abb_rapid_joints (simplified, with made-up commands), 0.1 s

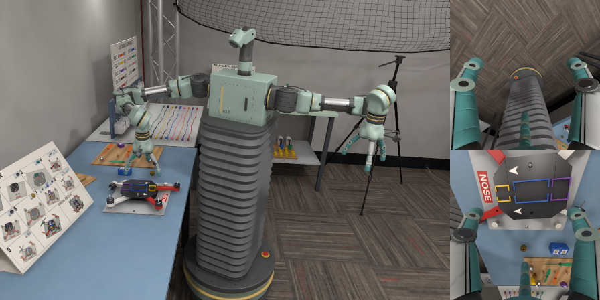R joints 69 59 -79 120 -138 113 -62, 393 -299 119, -6 -3 -100, -9 -100 4, 142, tips 0 -83 147, 71 41 146, -71 41 147. L joints 93 110 -71 113 -138 142 -43, 203 578 305, 0 0 -100, 99 15 0, 142, tips 0 82 147, 71 -41 147, -71 -41 147. Torso joints 412. Base. Camera 1458 509 810, -85 -34 -41, -40 91 6
T_ROB_R: MoveAbsJ [68.7,59.4,-78.5,119.5,-137.6,113.1,-62.5], v10, fine, tool0;
T_ROB_R: g_MoveTo 142.1;
T_ROB_R: Set_thumb [0.0,-82.5,146.8];
T_ROB_R: Set_index [71.4,40.9,146.4];
T_ROB_R: Set_middle [-71.0,41.2,146.6];
T_ROB_L: MoveAbsJ [93.2,110.2,-71.2,113.5,-137.9,142.5,-42.5], v10, fine, tool0;
T_ROB_L: g_MoveTo 142.1;
T_ROB_L: Set_thumb [0.0,82.0,146.6];
T_ROB_L: Set_index [71.1,-41.0,146.5];
T_ROB_L: Set_middle [-71.1,-41.0,146.5];
Set_torso [411.9];
Set_base [0.0,0.0,0.0];

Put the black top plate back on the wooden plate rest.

T_ROB_R: MoveAbsJ [68.8,59.3,-78.6,119.6,-137.7,113.1,-62.4], v150, fine, tool0;
T_ROB_R: Set_thumb [0.0,-81.7,147.1];
T_ROB_R: Set_index [70.6,40.6,146.4];
T_ROB_R: Set_middle [-70.2,40.5,146.6];
T_ROB_L: MoveAbsJ [93.1,110.1,-71.2,113.4,-137.9,142.5,-42.6], v200, fine, tool0;
Set_base [-1.5,-7.1,3.1];
